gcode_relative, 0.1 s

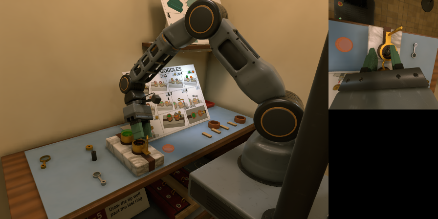R 397 201 950, -60 16 -79, -23 91 36, 33. Base. Camera -129 553 1291, 71 -60 -36, -64 -77 3

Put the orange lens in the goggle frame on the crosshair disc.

G91 G1 X-0.2 Y-0.4 Z-2.6 A0.2 B0.3 C0.0 S32.8
